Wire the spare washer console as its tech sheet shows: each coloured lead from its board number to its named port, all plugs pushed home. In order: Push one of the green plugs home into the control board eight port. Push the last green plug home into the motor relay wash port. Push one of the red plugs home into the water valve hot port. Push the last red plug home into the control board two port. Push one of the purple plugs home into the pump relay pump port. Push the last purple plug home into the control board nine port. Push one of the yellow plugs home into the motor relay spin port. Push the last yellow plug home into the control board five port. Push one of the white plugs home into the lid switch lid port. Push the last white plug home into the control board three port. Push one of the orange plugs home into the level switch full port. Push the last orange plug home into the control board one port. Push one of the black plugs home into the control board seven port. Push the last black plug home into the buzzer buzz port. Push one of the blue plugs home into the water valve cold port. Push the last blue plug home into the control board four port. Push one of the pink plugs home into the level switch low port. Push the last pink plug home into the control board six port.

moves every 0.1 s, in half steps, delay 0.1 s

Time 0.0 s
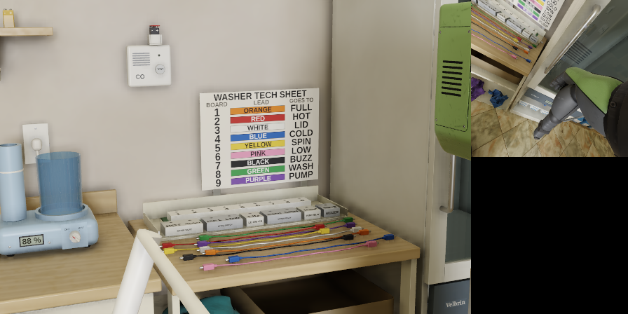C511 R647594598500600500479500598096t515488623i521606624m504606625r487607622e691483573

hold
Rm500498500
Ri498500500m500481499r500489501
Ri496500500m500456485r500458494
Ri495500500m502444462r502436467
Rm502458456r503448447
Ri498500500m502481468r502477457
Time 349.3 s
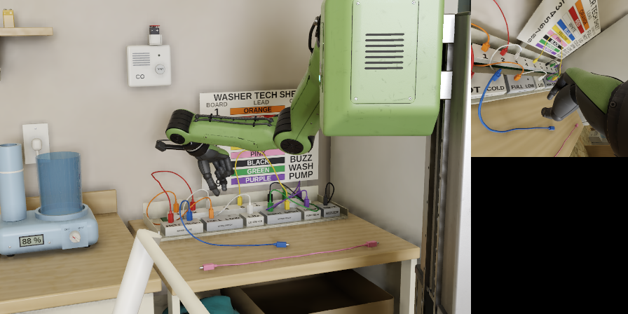C511 R489605659533594494546490588011t516528624i515566626m506543574r490540566e531558610

R560550492474498470500
R564548491474500470500
R566546487474500472500
R567542485474500472500
R569538482472500472500
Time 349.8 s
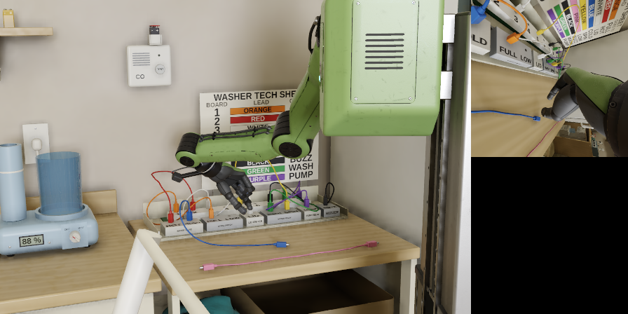C511 R506617656556579473544500590011t516528624i515566626m506543574r490540566e530560608

R570534478472500472500
R571532472475500474500
R565534469489498480500
R557534470504494488500
R535528481512494498500
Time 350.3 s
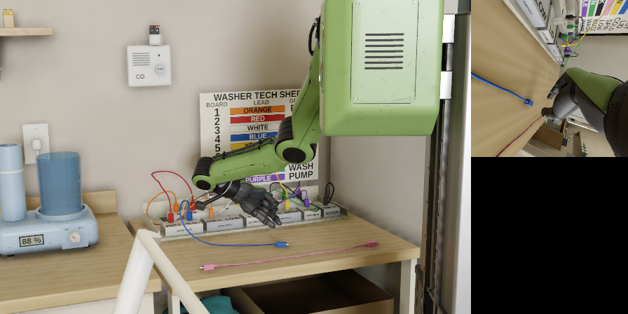C511 R524626649571559461544507590011t516528624i515566626m506543574r490540566e536564605

R516520490516496504500
R501510496511500506500
hold
hold
R500500500
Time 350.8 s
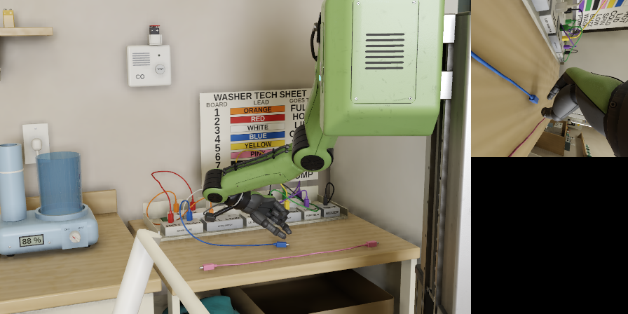C511 R527629647570564468542500591011t516528624i515566626m506543574r490540566e540566604

hold
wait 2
R500502502501490504500
R499502504503480508500
R502502502505470511500
R498500498504468513500
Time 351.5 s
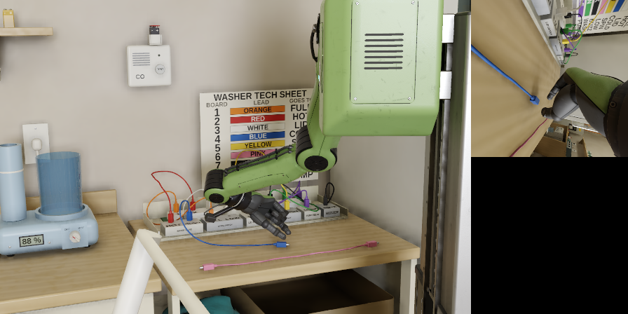C511 R527630648571566475533500594011t516528624i515566626m506543574r490540566e547566605

R495504493504470515500
R487510492502474516500
R484522496502484516500
R484528500502494514500
R490526501501500510500
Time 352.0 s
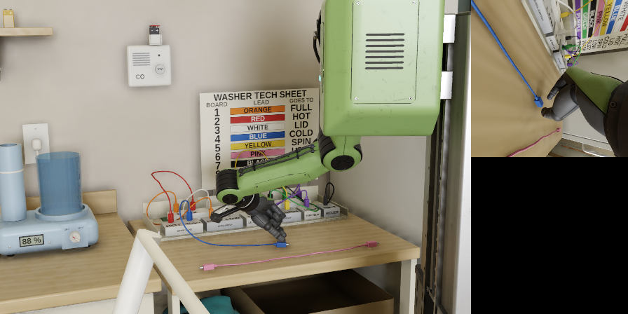C511 R525633647565576492512500599011t516528624i515566626m506543574r490540566e555567604

R494516501501500506500
R498508500501500504500
hold
hold
R500502500
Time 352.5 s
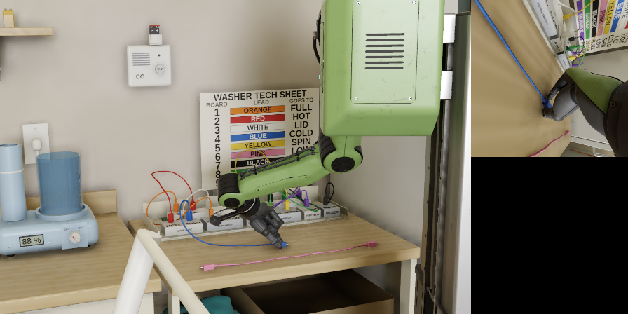C511 R524636648561579493512500599011t514528624i515566626m506543574r490540566e555567604

Rt501503501i501495500
Rt501504500i501494500
Rt501505500i501494500
Rt501506500i501492500
Ri501492499
Rt500505500i501491499
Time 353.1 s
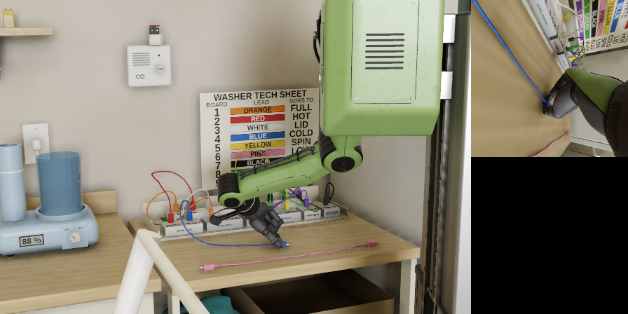C511 R524636648561579493512500599003t515534625i515561627m506543574r490540566e555567604

Rt500505500i501490499
Rt500504499i501493498
Rt501508497i502489496m500500498r500500498
Rt502513495i503485494m500500497r500500497
Rm500500497
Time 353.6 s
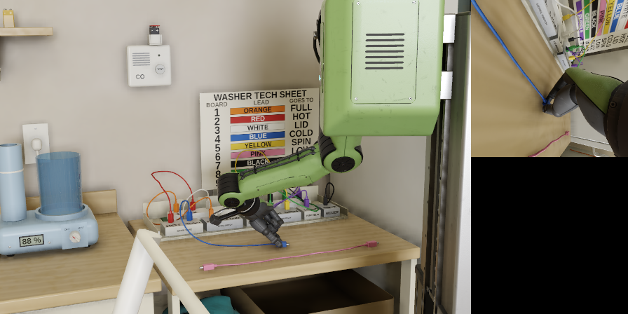C511 R524636648561579493512500599001t515536624i516559626m506544573r490540564e555567604

Rm500500497r500500497
Ri502484495m500500497r500500497
Rm500500497
Rm500500497r500500497
hold
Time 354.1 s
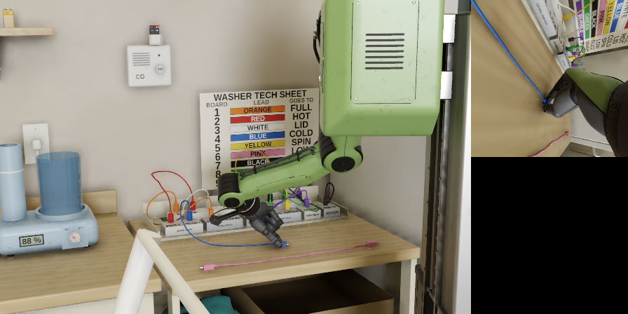C511 R524636648561579493512499599000t515536624i516558627m506544568r490540559e555567604

R500500498m500500497r500501497
R500492498499502496500
R495466503501502492500t501510497i502487495m500500497
R488440510505504491500t501507498i502491497m500501498r500501499
R479426523514510498500t500506499i501493498m500501499r500501500
R471428534523514509500t501507498m500500501r500501501
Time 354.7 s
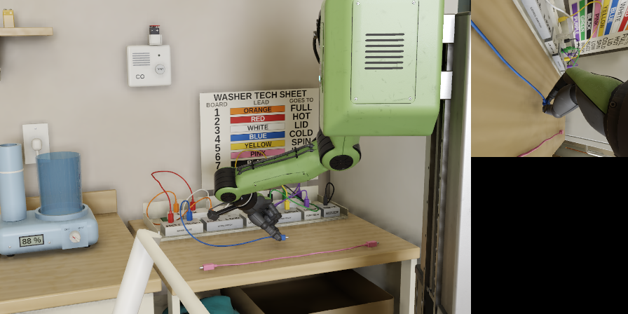C511 R522627649565576493515497599001t515534625i516558626m507544564r490542557e554564607

R468432542528516516500r500500502
R468438542530518518500m500500502
R470442540527518520500
R470444540527516522500
R472444540529516522500
